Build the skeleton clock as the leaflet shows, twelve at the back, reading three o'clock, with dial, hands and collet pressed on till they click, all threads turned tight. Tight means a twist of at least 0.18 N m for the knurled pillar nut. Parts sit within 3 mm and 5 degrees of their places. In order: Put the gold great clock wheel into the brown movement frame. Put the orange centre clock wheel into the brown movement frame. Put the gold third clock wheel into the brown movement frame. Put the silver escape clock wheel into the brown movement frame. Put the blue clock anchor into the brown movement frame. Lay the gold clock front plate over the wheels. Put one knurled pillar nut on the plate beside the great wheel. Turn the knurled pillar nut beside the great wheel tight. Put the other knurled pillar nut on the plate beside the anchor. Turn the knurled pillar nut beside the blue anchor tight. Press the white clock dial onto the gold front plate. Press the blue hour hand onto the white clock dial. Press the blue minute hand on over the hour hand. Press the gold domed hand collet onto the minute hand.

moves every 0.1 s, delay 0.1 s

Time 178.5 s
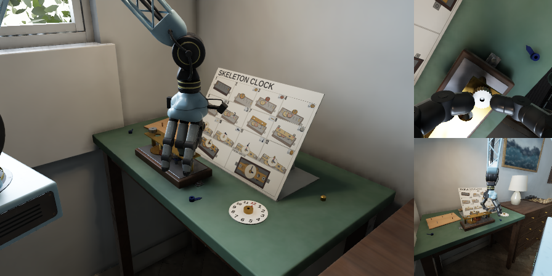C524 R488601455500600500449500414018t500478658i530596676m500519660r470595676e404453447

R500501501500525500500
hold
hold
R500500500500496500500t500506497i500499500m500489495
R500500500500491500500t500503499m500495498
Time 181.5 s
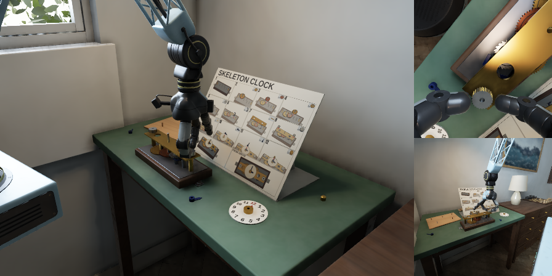C524 R488601456500600499521501598029t500472658i530624657m500525660r470624657e428442415

Rt500505500m500495500
Rm500495500
Rt500504500m500495500
Rt500503500m500495500
Rt500498500m500499500
Rt500501498i500498502m500495497r500498502
Ri500494505r500495505
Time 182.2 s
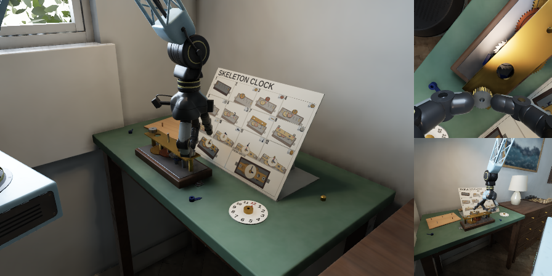C524 R488601456500600499521501598020t500477658i530624657m500519661r470624657e428442415

R500500500501506500500t500503499i500493506m500494497r500494505
R501500500501525500500i500493506
R501500499500542500500i500493505r500498501
R500500500500548500500t500504499m500494498r500500499
R500500500500548500500t500504498i500496503m500493497r500501499
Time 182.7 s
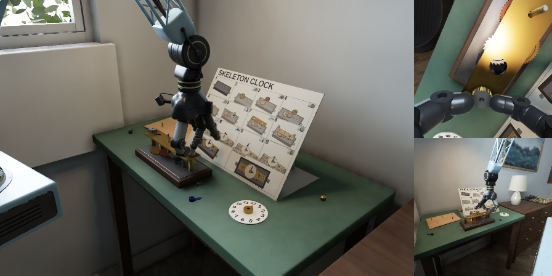C524 R489601456500600500560500580019t500477658i530614665m500518660r470613666e426442418

R500500500500547500500t500505498i500494504m500492497r500502499
R500500500500547500500t500505497i500493504m500491496r500502498e488503516
R500500500500548499500t500506497m500490496r500501499
R500501500499548499500t500507497i500494503m500489496r500498501
R500501500499548500500i500493504m500488495r500493504
